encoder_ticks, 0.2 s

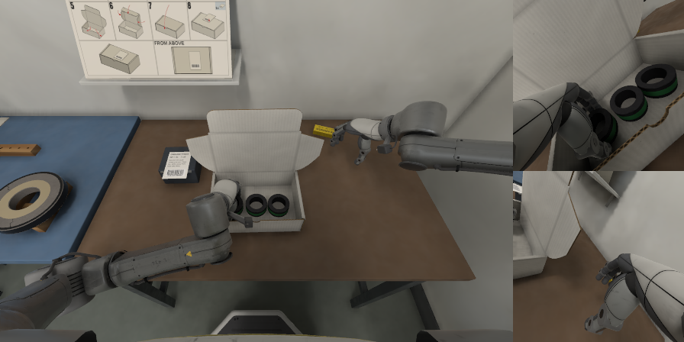R joints 55 78 -78 120 45 -32 45, 612 -280 132, 7 5 -100, 84 54 9, 76, tips 11 5 134, 24 97 135, 6 97 135, -12 98 131. L joints 21 31 -65 126 -9 -88 69, 482 71 27, 12 -1 -99, -99 12 -12, 63, tips 12 -11 134, 25 -89 135, 7 -91 136, -11 -84 132. Torso joints 752. Base. Head 0 52. Camera 129 -2 644, 62 0 -78, 0 -100 0
2673,2935,1159,3412,2555,1688,2561,76,11,5,134,24,97,135,6,97,135,-12,98,131,2291,2405,1310,3483,1947,1052,2831,63,12,-11,134,25,-89,135,7,-91,136,-11,-84,132,752,0,0,2048,2048,2634

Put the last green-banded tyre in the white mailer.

2643,2830,1224,3308,2453,1570,2722,77,11,5,134,24,97,135,6,97,135,-12,97,131,2304,2418,1321,3514,1977,1047,2808,66,12,-8,134,25,-92,135,7,-94,136,-11,-88,132,752,0,0,2048,2047,2634
